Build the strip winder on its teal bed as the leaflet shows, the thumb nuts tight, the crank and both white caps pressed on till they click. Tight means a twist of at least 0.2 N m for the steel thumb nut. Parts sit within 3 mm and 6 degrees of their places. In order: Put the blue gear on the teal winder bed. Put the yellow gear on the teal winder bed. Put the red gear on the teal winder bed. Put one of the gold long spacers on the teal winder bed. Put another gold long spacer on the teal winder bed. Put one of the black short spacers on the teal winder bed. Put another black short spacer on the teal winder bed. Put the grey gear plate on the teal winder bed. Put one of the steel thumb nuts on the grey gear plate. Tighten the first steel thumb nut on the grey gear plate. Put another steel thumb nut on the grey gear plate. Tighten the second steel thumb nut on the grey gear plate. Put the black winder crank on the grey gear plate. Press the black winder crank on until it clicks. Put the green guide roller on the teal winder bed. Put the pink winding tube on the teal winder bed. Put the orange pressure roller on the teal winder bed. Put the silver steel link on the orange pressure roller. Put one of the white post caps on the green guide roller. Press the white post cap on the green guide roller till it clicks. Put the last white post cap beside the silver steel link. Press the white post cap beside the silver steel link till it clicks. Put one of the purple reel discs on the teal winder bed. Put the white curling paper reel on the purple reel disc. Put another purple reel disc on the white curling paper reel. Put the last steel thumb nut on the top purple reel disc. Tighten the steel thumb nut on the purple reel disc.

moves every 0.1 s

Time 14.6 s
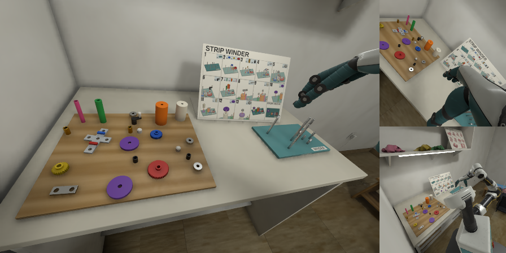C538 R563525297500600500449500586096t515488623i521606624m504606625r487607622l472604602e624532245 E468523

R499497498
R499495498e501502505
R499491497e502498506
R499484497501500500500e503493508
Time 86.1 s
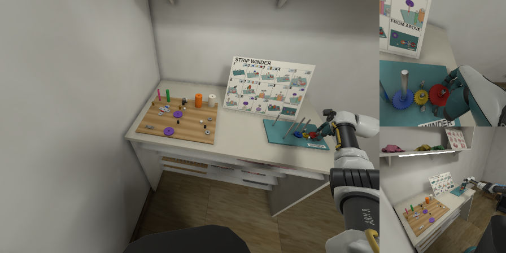C546 R661642372484598513563500578033t515514624i515578625m506545563r490542556l478542551e600590284 E492543

Rt500499500i500501500r500499500
Rt500497500i500503500r500499500
Rt500496500i500503500
hold
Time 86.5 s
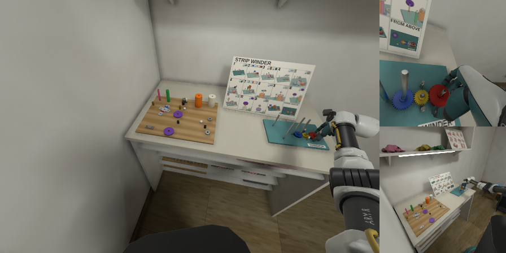C546 R661643372484598513563500578038t515510624i515581625m506545563r490542556l478542550e600590285 E492543

Rt500499500i500502500m500499504r500500503l501498502
Rm500499506r500499504l500498505
R498495498m500500506l500499504
R498481498m500500506r500499506l500499506
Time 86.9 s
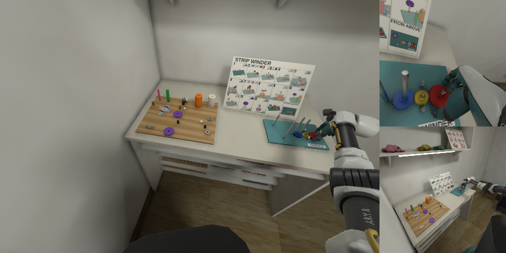C546 R660642372484598513563500577039t515510624i515583625m506544569r490541560l478540555e600590285 E492543

R499466497m500500505
R499458497m500499504r500500504l501499504
R498458497r500500502
R497457499m500500501
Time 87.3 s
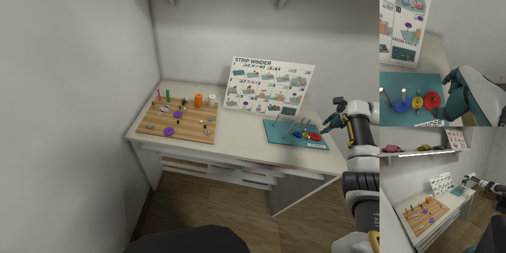C546 R661626372485598513563499577038t515510624i515583625m506543574r490540565l479539559e605587281 E492543

R494458500r500500501
R483460502500501501500
R471466505
R459479508501502501500
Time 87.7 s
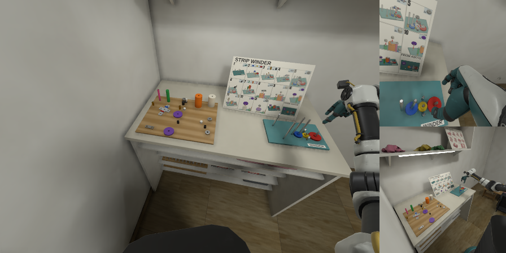C546 R652611374484598514564500577039t515510624i515583625m506544574r490540566l479539559e607585280 E492543

R450492511502502502500
R446500512502502503500
R446500513501502503500
R445501514501502502500
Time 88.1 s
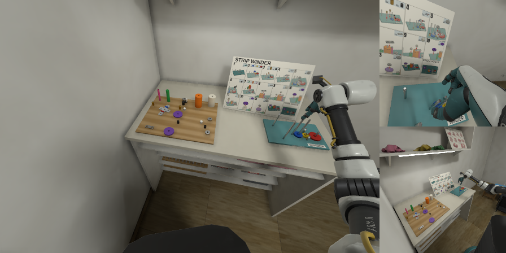C546 R631611380482597517567500574039t515510624i515583625m506544574r490540566l479539559e603593279 E492543

R445501514502502502500
R445501513502502502500
R446500512502502502500
R446500513501502502500
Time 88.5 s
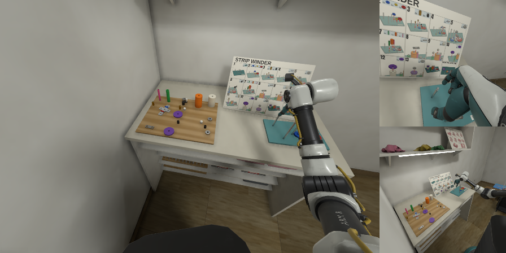C546 R608612386480596520570500572039t515510624i515583625m506544574r490540566l479539559e590602285 E492543

R446501513501503502500
R445501513502503502500
R445501513
R446500513502502501500
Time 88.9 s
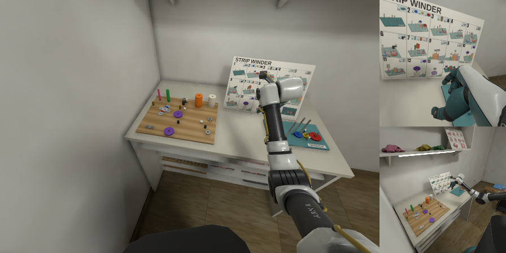C546 R586613392478595523572500569039t515510624i515583625m506544574r490540566l479539559e571608293 E492543

R446501513502502502500
R446501513502503502500
R446501513
R446501513502502501500
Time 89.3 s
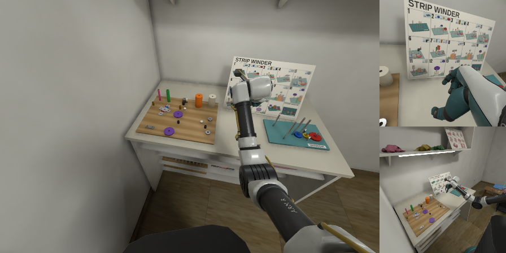C546 R563614398477594526574500567039t515510624i515583625m506544574r490540566l479539559e551609298 E492543

R446501513502503502500
R446501513502503502500
R446501513502502501500
R446501512502502501500
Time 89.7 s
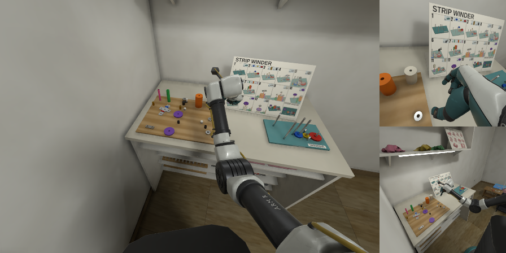C546 R541616404476593529577500564039t515510624i515583625m506544574r490540566l479539559e533606300 E492543

R448503512502502502500
R457515510502502502500
R468525507
R482521503
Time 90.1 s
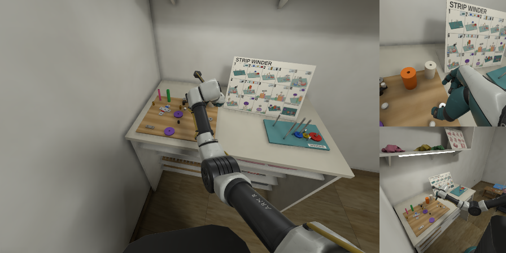C546 R525623408475592531578500562039t515510624i515583625m506544574r490540566l479539559e522603300 E492543

hold
hold
R500498498
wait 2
R500498500
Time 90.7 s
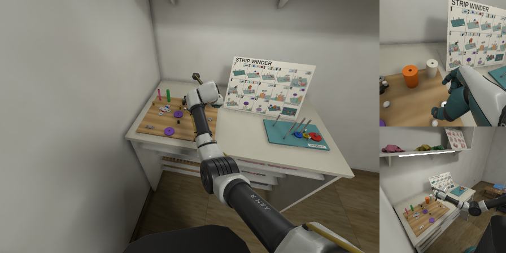C546 R525624408475591532578500562039t515510624i515583625m506544574r490540566l479539559e521603300 E492543

R500499500
hold
hold
hold
B501500501
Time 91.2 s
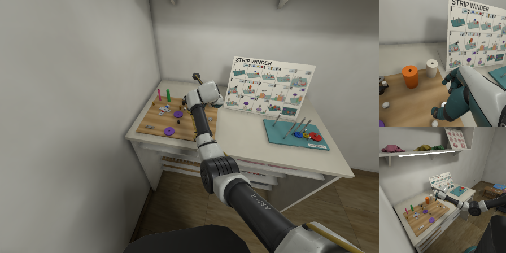C546 R525624408475591532578500562039t515510624i515583625m506544574r490540566l479539559e521603300 E492543

B506501508
R499498499500501500500 B516502522
B527503536
B534504544
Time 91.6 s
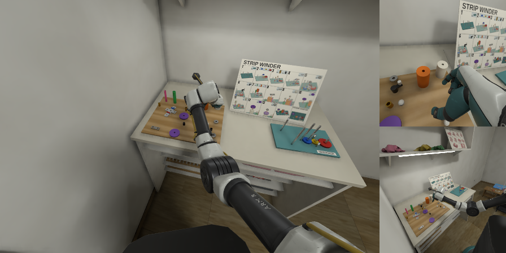C546 R524623409475591532579500561039t515510624i515583625m506544574r490540566l479539559e521603302 E492543

B534504545
B530503540
R500496496 B522502530
B511501514
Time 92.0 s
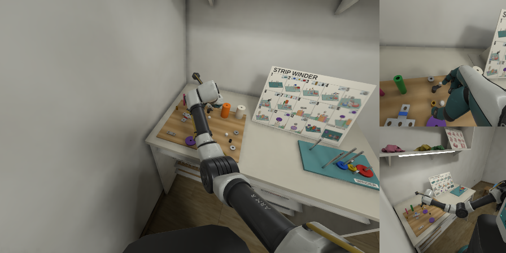C547 R525624407475592531579500561039t515510624i515583625m506544574r490540566l479539559e522603298 E492543

hold
hold
hold
hold
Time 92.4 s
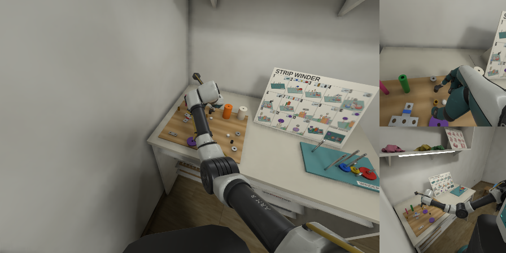C546 R525624408475591532579500561039t515510624i515583625m506544574r490540566l479539559e521603301 E492543

hold
R499499500
hold
hold
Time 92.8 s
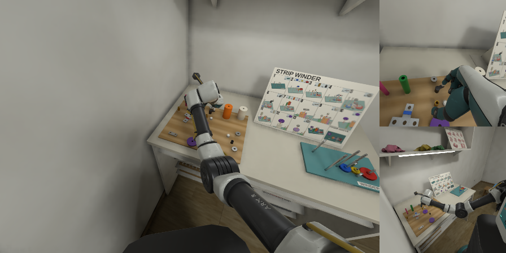C546 R525624408475591532579500561039t515510624i515583625m506544574r490540566l479539559e521603300 E492543

hold
hold
R499502499t500510500i500489500
R499505499t500512500i500488500
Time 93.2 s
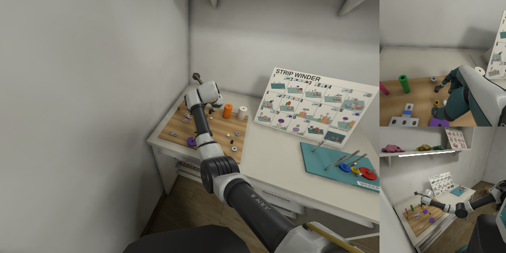C546 R525624408475591532579500561036t515512625i515581625m506544574r490540566l479539559e521603300 E492543

R500508499t500511500i500488500
R500507499t500510500
R499507498t500503500i500495500
R499507498t500503500i500496500
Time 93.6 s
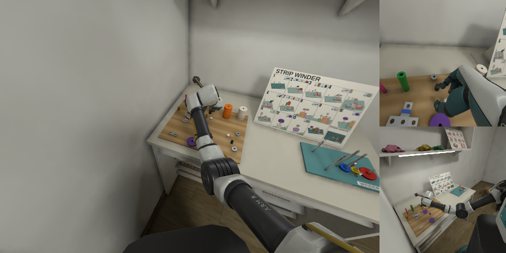C546 R525628408475591532579500561017t515525625i515569626m506544574r490540566l479539559e522604299 E492543

R499511499i500496499
R499515499t501507498i501492498m500500498r500500498l500501498
R499521498t500502499i500498499m500500501r499500500l500501500
R500524499t501505499i501495499m500500499r500500499l500501499
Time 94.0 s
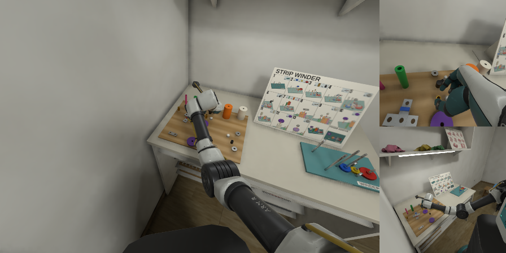C546 R525635408475591532579500561010t515529623i516563624m506544573r490540565l479539558e522606298 E492543

R500521499t500505499i500495499m500500497r500500497l500500497
R500512499r500500497l501500497
R499504498t500497501i499505501m500500502r500500502l500500501
Rt499495502i499508502r500500502l500499502
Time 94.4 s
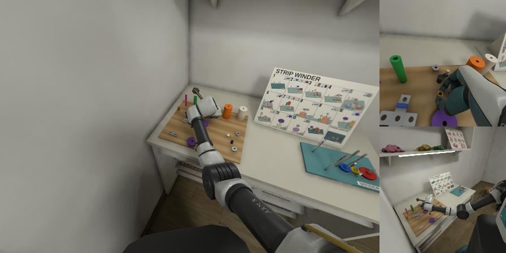C546 R525642408475591532579500561005t515532623i516560624m506544571r490540563l479539557e523607297 E492543

R499498499t499494502m500500502r500500502l500500502
Rt500498501m500500501r500500501l500500502
Rt500507500i500496500
Ri500495500r500500501
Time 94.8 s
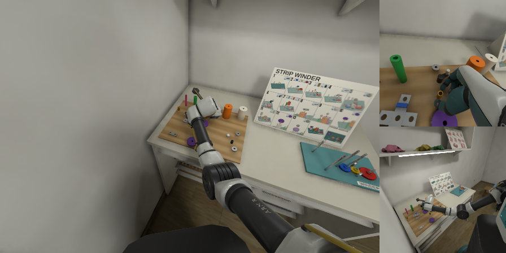C546 R525642408475591532579500561012t515528625i515566626m506543574r490540565l478539560e523607297 E492543

Rt500507499i500495500
Rt500506500i500495500
Rt500505500i501495500
Rt500499500
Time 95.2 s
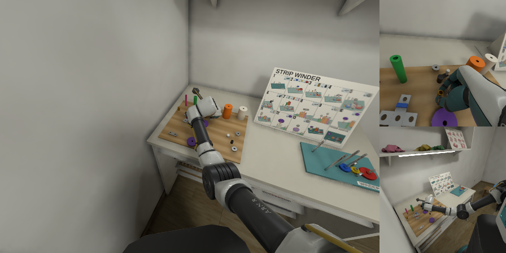C546 R525642408475591532579500561002t515535625i515561626m506543574r490540566l478539560e523607297 E492543

Rt501504498i501495498l501500499
Rt501508497i501492497m500500497r500500497l501500497
R500495499t501510497
R502481497m500500497r500500497
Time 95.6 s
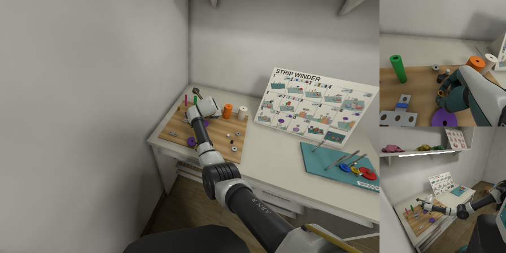C546 R525642408475591532579500561001t515535624i516559625m506544572r490540564l479539558e523607297 E492543

R506467495m500500497r500500497l500500497
R518465488m500500497
R533470480500499500500m500500497r500500497
R542477475m500500497r500500497l501501498
